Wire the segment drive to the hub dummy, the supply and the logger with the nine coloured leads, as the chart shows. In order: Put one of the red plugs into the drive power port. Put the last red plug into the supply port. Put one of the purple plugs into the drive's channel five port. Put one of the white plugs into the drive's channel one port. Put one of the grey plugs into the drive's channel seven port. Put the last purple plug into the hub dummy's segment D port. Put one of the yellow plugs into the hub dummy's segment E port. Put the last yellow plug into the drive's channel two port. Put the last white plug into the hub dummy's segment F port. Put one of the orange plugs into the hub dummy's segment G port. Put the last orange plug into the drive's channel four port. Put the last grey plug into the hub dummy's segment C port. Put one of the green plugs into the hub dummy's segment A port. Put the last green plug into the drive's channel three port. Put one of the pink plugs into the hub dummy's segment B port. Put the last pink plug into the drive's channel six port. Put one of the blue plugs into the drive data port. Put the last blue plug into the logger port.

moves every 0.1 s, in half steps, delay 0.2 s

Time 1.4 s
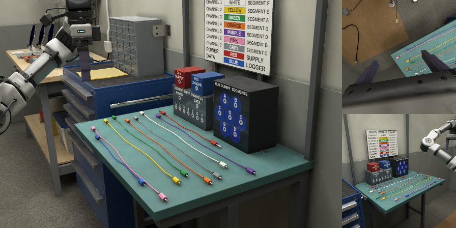C518 R446550488500600500480500598110e420534562

hold
B501503499
B504510498
B507520496
B510528495
B512533494
B513534493
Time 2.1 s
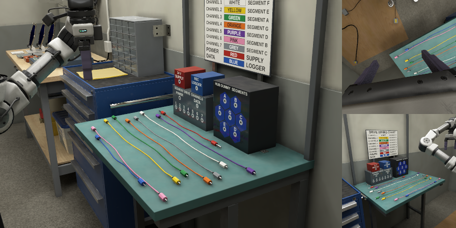C518 R447550494500600500481500598110e422534569

B512532493
B509526495
B506517497
hold
hold
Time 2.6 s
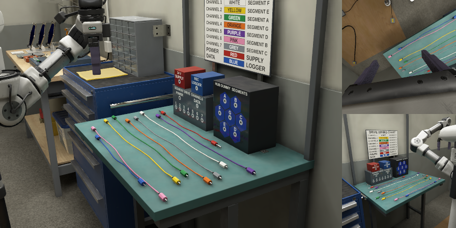C518 R449550507499600500483500599110e425534581

hold
hold
hold
hold
hold
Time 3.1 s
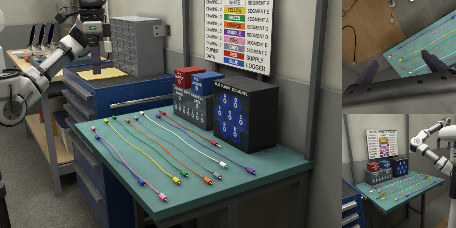C518 R449550507499600500483500599110e426534582

R504508515500482500460
R510516534499462502460
R516526554497438505460
R521532566495422506500
R523534571494414508460e430502553
R523534571492412507460
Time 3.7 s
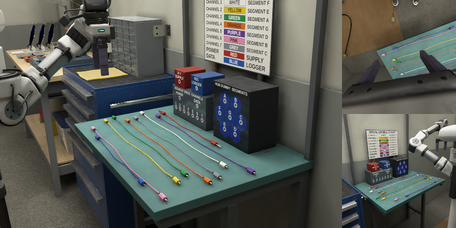C518 R452554515497600498451500587087e417535591

R523534571489412508460
R523536571486414506460
R526536570485414504460
R526534570484412501468
R528534571483412498500e436538540
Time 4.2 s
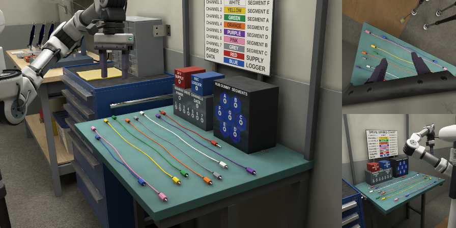C518 R458563534496599485403500525047e399538603

R530534572482414496500e437544538
R533534574481414493500e425532531
R532534576481412489500e416518522
R532532576483412485500e413512514
R533532578484414483500e415504506
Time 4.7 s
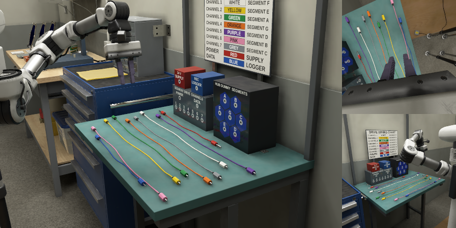C518 R466572553517595473415500447023e379546612

R532532580487414480500e420498499
R532532582492412476500e438512504
R531532584495412473500e451510501
R532532586498412472500e470512501
R528532589502412472500e492510503
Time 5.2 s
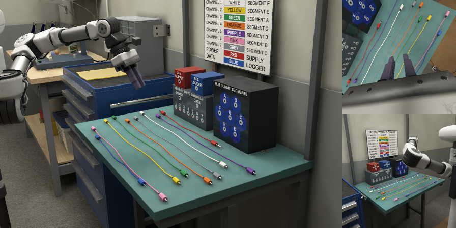C518 R474581574550586490480500402023e361548613

R525530586506416474500e514514507
R520522570509430478500e530502503
R515516552508448484500e530490499
R508506529507472490500
hold
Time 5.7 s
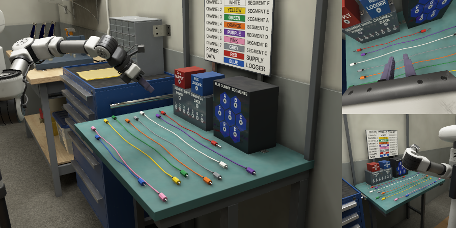C518 R480589594560574530545499411023e362550613

hold
hold
R497510521500492500514
R492520545499484502500
R487532574499476502500
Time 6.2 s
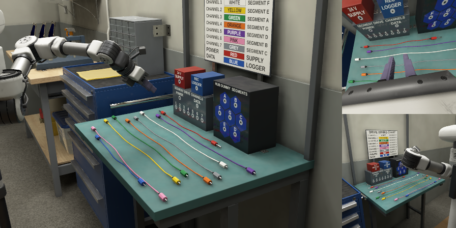C518 R481589598559570539556500417023e365549613

R484538592500470500500
R483542600501466498500
R482544602500464500500
R483544600502464501500
R484542601502466501500
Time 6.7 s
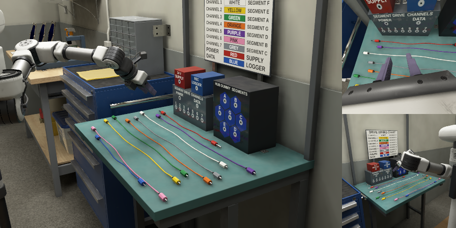C518 R478598617548571551573499432037e363552614

R487544600500466500500
R490544599500464500500e528522507
R499546595500462500500e544522506
R508548593501462498500
R522550584501464498500
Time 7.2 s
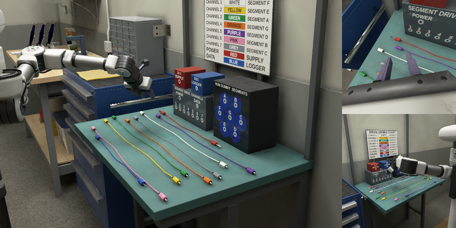C518 R474610644529571564591500459037e367559616

R536552573500464500500
R551548556500468500500
R559542539502472501500
R552532525503480499500
R539522516501486498500
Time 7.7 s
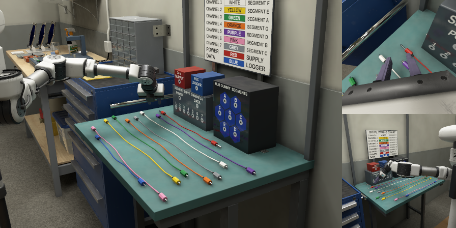C518 R482625666505571570600500493037e393570615

R521510508
R509504500500498500500
hold
hold
R497512510
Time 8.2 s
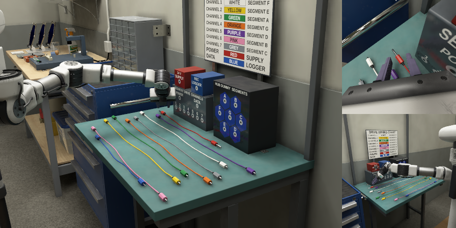C518 R488629669498571571600500503037e401573613

R496524518500498500500
R496536518
R499538511
R497532505
R499522502
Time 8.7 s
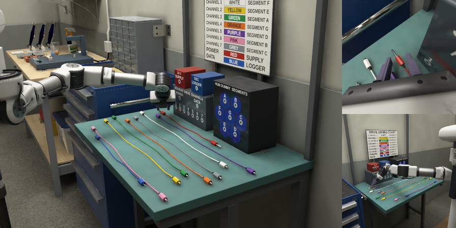C518 R488633672497571570600500503037e402576613

R500510500
hold
hold
R500504500500500500463
hold
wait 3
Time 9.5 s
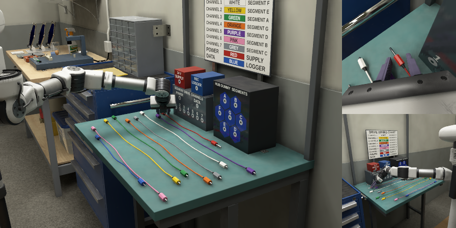C518 R488638673497570571600500503037e403579613

hold
hold
hold
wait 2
R495490497500506500500
R488472492500516500500
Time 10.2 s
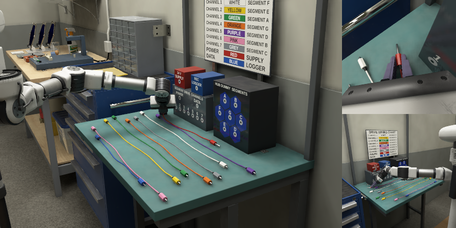C518 R488638673497571571600500504014e403579613

R478448490500524500500
R475436483500530500500
R476440477500534500500
R480450473498536499500
R486458469500536500500
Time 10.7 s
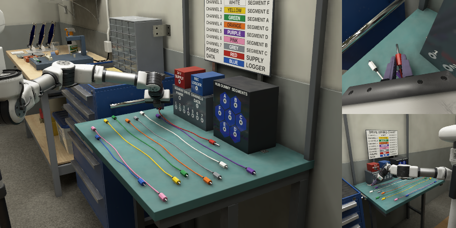C518 R483627669511570570599500484014e386570617

R490464466500534500500
R494472462499534502500
R495478460499534502500
R499482457500536500500
R500484458500536500500
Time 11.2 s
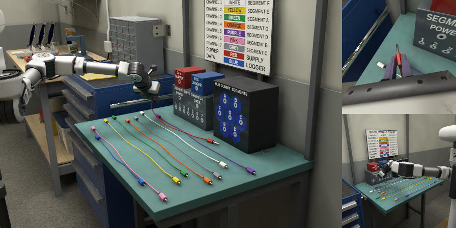C518 R480617660532571563589500454014e370564617

R506486461500534500500e464488496
R510490465498534499500
R518494473498534499500
R525498481500534500500
R538504496500532500500
